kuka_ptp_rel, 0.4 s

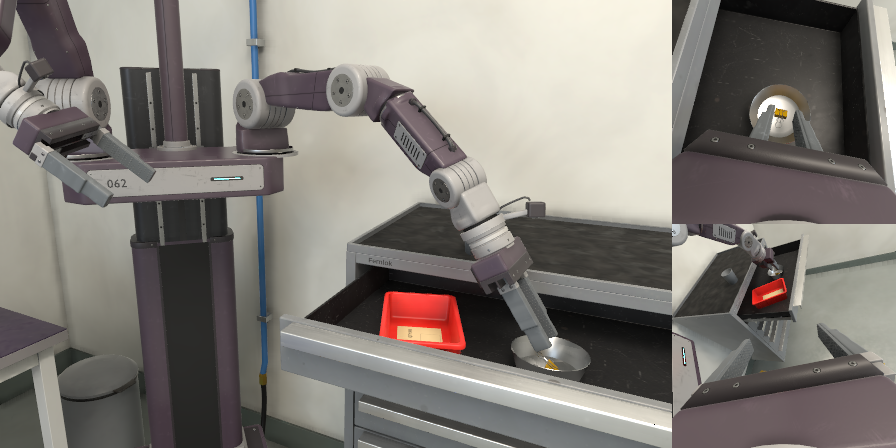R joints 20 17 139 74 56 39, 372 -79 274, 29 74 -61, 88 -46 -13, 110. L joints 26 78 52 -24 18 34, 627 496 60, 44 35 -83, 62 -78 0, 32. Torso joints 771. Camera 1178 -6 403, -92 30 -25, 31 95 0

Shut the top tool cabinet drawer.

R: PTP_REL {A1 -0.08, A2 0.08, A3 -0.12, A4 0.01, A5 -0.03, A6 0.09}
L: PTP_REL {A1 -7.18, A2 -7.27, A3 4.34, A4 -3.74, A5 5.86, A6 10.07}
L: GRIP(0.4)
